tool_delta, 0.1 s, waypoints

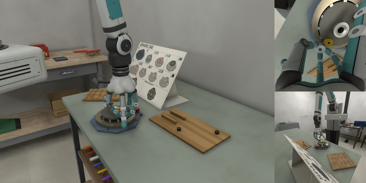R -62 360 690, 0 100 -1, 92 0 40, 27, tips 0 -20 147, 113 -37 129, 12 18 147, -14 18 148, -113 -37 129. Base. Camera 433, -1 37 93, 100 3 0

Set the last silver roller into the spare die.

R500501500500500500485t500507496i500500500m495494497r504494497l500500500 B500500500
